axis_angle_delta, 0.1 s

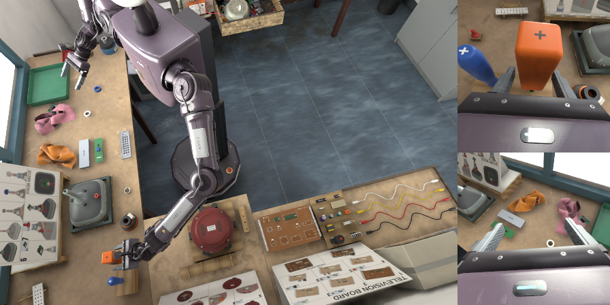R 346 -439 305, 82 7 -57, 9 -100 0, 110. L 666 336 142, 67 -46 -58, -57 -82 0, 66. Base. Camera 339 710 1255, -26 -33 -91, -73 69 -3

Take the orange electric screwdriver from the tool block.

right position: 0.0 0.0 0.0
left position: 0.0 0.0 0.0; rotation: -0.08 0.09 0.99 0.1; gripper: 2.6
base: 0.0 0.0 0.0
